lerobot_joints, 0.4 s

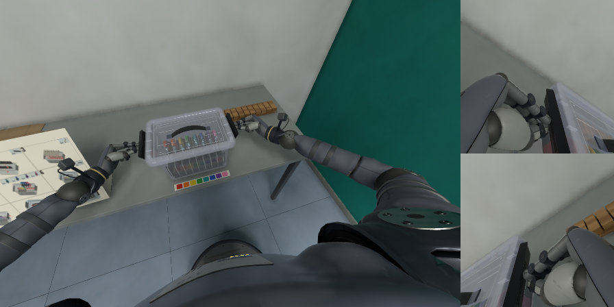R joints 29 55 -51 100 130 -3 10, 584 -157 169, 23 95 -21, 97 -23 0, 0, tips 14 41 124, 24 48 125, 6 52 125, -10 41 61, -22 40 55. L joints 18 65 -43 104 49 5 94, 560 238 169, 34 -92 -21, -94 -35 0, 0, tips 15 -42 124, 23 -50 125, 6 -50 125, -10 -41 60, -21 -40 55. Torso joints 684. Base. Camera 121 -17 626, 57 -14 -81, -24 -97 0
{"right_j1.pos": 29.3, "right_j2.pos": 54.8, "right_j3.pos": -50.7, "right_j4.pos": 99.9, "right_j5.pos": 129.7, "right_j6.pos": -3.1, "right_j7.pos": 9.7, "right_grip.pos": 0, "right_thumb_x.pos": 13.7, "right_thumb_y.pos": 41.4, "right_thumb_z.pos": 123.7, "right_index_x.pos": 23.7, "right_index_y.pos": 47.9, "right_index_z.pos": 124.8, "right_middle_x.pos": 6.2, "right_middle_y.pos": 52.1, "right_middle_z.pos": 124.7, "right_ring_x.pos": -9.5, "right_ring_y.pos": 41.2, "right_ring_z.pos": 60.6, "right_little_x.pos": -21.6, "right_little_y.pos": 39.9, "right_little_z.pos": 55.1, "left_j1.pos": 17.9, "left_j2.pos": 65.2, "left_j3.pos": -42.9, "left_j4.pos": 103.8, "left_j5.pos": 49.4, "left_j6.pos": 5.3, "left_j7.pos": 93.7, "left_grip.pos": 0, "left_thumb_x.pos": 14.9, "left_thumb_y.pos": -41.6, "left_thumb_z.pos": 124.3, "left_index_x.pos": 23.4, "left_index_y.pos": -50.3, "left_index_z.pos": 125.4, "left_middle_x.pos": 6.2, "left_middle_y.pos": -50.0, "left_middle_z.pos": 125.0, "left_ring_x.pos": -10.1, "left_ring_y.pos": -40.7, "left_ring_z.pos": 60.3, "left_little_x.pos": -21.1, "left_little_y.pos": -39.9, "left_little_z.pos": 54.6, "t1.pos": 683.9, "forward.pos": 0.0, "left.pos": 0.0, "turn_left.pos": 0.0}

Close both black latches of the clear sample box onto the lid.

{"right_j1.pos": 32.8, "right_j2.pos": 56.3, "right_j3.pos": -55.0, "right_j4.pos": 100.7, "right_j5.pos": 130.0, "right_j6.pos": -1.3, "right_j7.pos": 11.1, "right_grip.pos": 0, "right_thumb_x.pos": 14.7, "right_thumb_y.pos": 45.5, "right_thumb_z.pos": 122.3, "right_index_x.pos": 24.4, "right_index_y.pos": 50.1, "right_index_z.pos": 124.9, "right_middle_x.pos": 6.1, "right_middle_y.pos": 51.4, "right_middle_z.pos": 124.8, "right_ring_x.pos": -9.6, "right_ring_y.pos": 41.3, "right_ring_z.pos": 60.5, "right_little_x.pos": -21.5, "right_little_y.pos": 39.9, "right_little_z.pos": 55.0, "left_j1.pos": 17.5, "left_j2.pos": 65.4, "left_j3.pos": -41.5, "left_j4.pos": 105.0, "left_j5.pos": 49.5, "left_j6.pos": 2.9, "left_j7.pos": 93.2, "left_grip.pos": 0, "left_thumb_x.pos": 14.9, "left_thumb_y.pos": -45.2, "left_thumb_z.pos": 123.3, "left_index_x.pos": 23.0, "left_index_y.pos": -48.0, "left_index_z.pos": 124.9, "left_middle_x.pos": 6.0, "left_middle_y.pos": -48.2, "left_middle_z.pos": 124.8, "left_ring_x.pos": -10.3, "left_ring_y.pos": -40.8, "left_ring_z.pos": 60.2, "left_little_x.pos": -20.6, "left_little_y.pos": -39.9, "left_little_z.pos": 54.4, "t1.pos": 683.9, "forward.pos": 0.0, "left.pos": 0.0, "turn_left.pos": 0.0}
